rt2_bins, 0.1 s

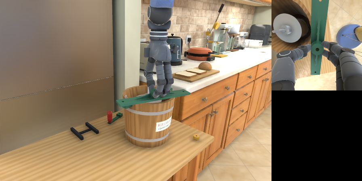R 467 -619 275, -1 1 -100, -73 69 1, 30, tips 0 -28 176, 15 25 178, -15 26 178. Base. Camera 290 38 513, 34 -88 -34, -93 -37 2

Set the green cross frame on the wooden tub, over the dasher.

0 136 113 136 128 128 128 229 128 128 128 128 128 128 128 128 128 128 128 128
